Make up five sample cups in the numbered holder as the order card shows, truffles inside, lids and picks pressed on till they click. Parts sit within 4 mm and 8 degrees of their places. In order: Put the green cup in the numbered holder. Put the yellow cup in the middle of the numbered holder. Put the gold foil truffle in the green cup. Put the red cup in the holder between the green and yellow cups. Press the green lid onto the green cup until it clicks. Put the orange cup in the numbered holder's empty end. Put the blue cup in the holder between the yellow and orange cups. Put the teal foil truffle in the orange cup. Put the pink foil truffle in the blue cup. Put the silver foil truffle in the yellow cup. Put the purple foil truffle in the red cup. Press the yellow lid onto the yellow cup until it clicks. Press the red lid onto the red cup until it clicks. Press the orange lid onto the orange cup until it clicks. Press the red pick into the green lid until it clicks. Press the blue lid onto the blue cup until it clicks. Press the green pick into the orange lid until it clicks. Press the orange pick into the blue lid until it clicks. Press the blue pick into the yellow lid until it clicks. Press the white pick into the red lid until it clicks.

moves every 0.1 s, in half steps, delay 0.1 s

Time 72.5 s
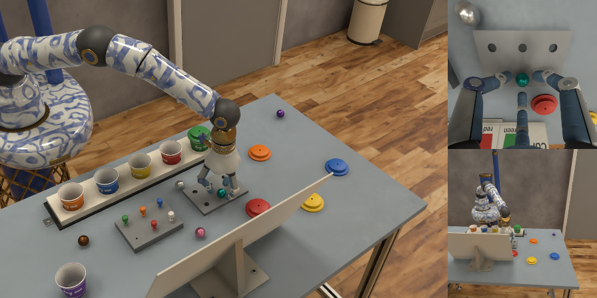C541 R506728462500600500599500512036t500475646i523513647m477513647e434636485

R500510500t500504498i494496497m507496497
R498506500t500504500i497498500m504498500
Rt500502500i498499500m502499500
Rt500504499i494497498m505497498
R500502500t500506497i489494495m510494495
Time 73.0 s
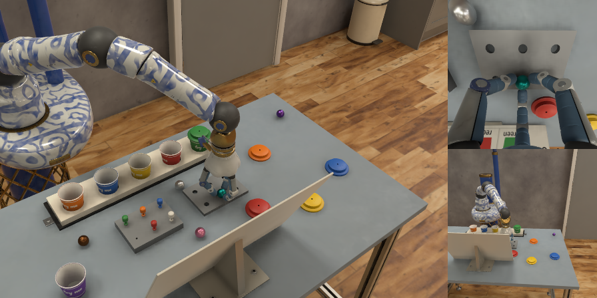C541 R506730462500600500599500512024t500481646i517510646m483510646e435637485

Ri490494495
hold
hold
R492480500
R480458497
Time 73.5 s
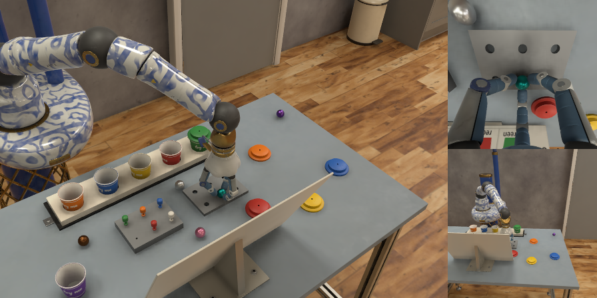C541 R506730462500600500599500512021t500481646i516509645m484509645e435637485

R452444493
R424446490
R406452489
R398458487
R396466487
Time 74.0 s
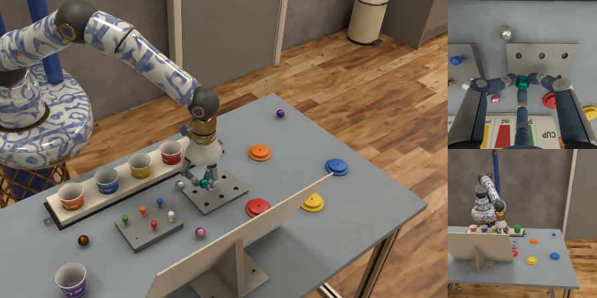C541 R492719460501600500599499512021t500481646i516509645m484509645e423618484

R394470487
R392474485
R390478485
R392482485
R392486485
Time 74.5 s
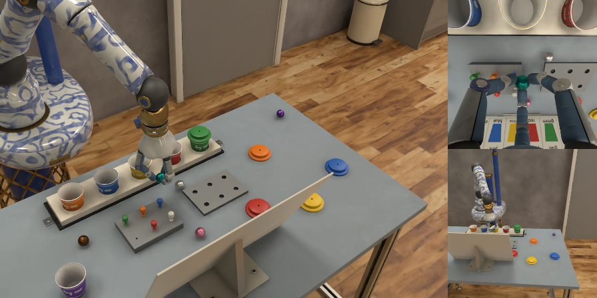C541 R464711457501600500599499512021t500481646i516509645m484509645e404601485

R390492485
R390496485
R390500485
R390502485
R390506485
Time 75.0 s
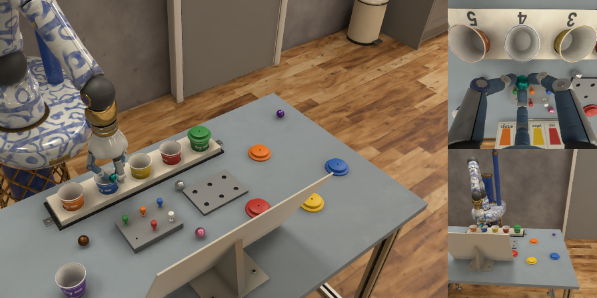C541 R435710453501600500599499512021t500481646i516509645m484509645e387591489

R396510485
R416512488
R438510492
R466506495
hold
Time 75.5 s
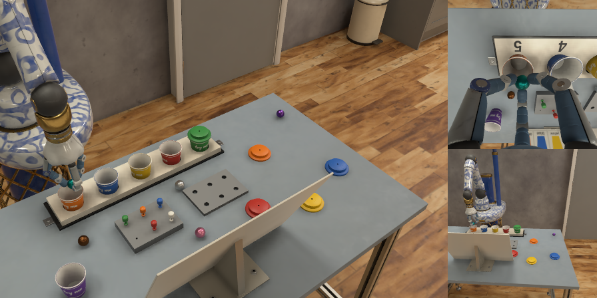C541 R411712450501600500599499512021t500481646i516509645m484509645e377588491

hold
R500500500500500502500
hold
hold
R502512502t500505498i492497496m507497497
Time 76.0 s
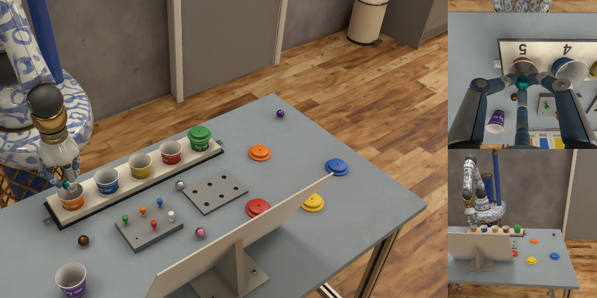C541 R409712450500600500599500512021t500481646i516509645m484509645e377588491

R502524504t500503498i493498497m506498497
R502526502t500502499i495499498m504499498
R500518500t500501499i496499498
R500508500t500501500i497499499m503499499
Rm503500499
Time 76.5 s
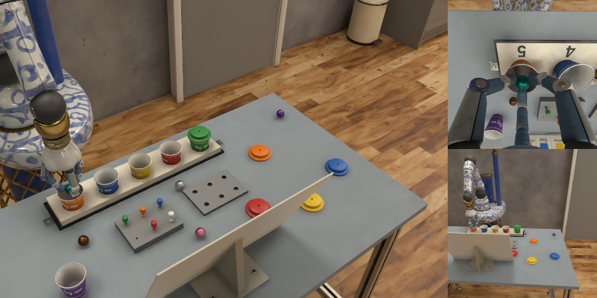C541 R410717450500600500599500512022t500481645i516510646m483510645e379590488

R500500500t500501500i497499499
Rm502500499
Ri498499499
Rt500501500i499500500m501500500
Rt500499500i501500500m499500500
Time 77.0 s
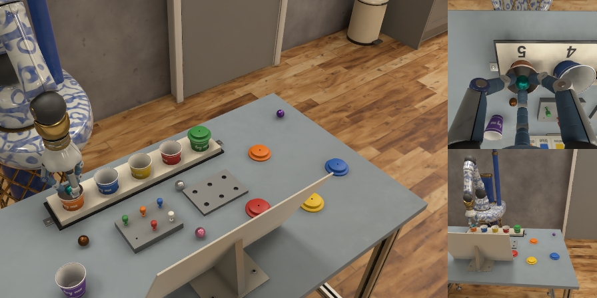C541 R410718450500600500599500512024t500480646i517510646m483510646e379590488

Rt500498500i501501500
Rt500498500i502501500m499501500
Ri501501500m499501500
Rt500498500i502501500
R500498500m498501500
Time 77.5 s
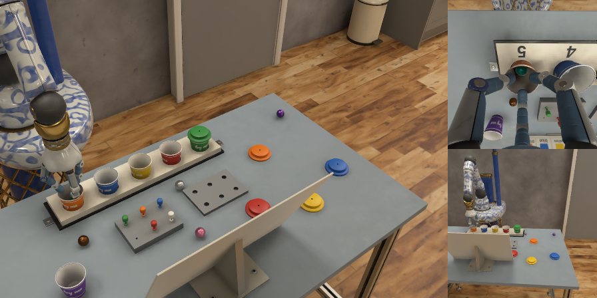C541 R410717450500600500599500512028t500478646i519511646m481511646e379590488

Rm498501501
Ri501501501
hold
hold
R512488496t500493501i506503500m495503500
R530476493t500488501i510506500m490506500
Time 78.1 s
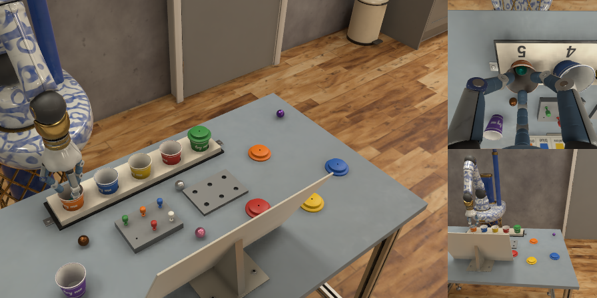C541 R410717450500600500599500512032t500477646i520512647m479512647e379590488

R558478488t500488501i511506500m489506500
R585488480t500492500
R601494477
R605496477
R603496477
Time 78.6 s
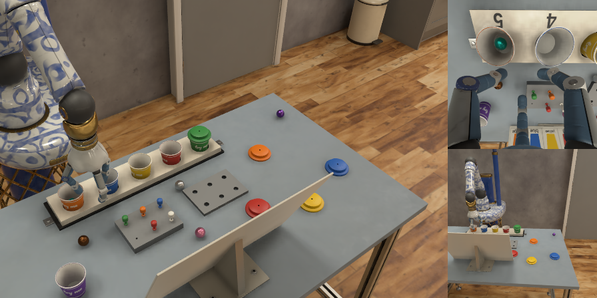C541 R429713446499600501599501512058t500463647i532518647m468518647e386592485

R603498475e559534480
R603498475
R605500477
R603506477
R601514475
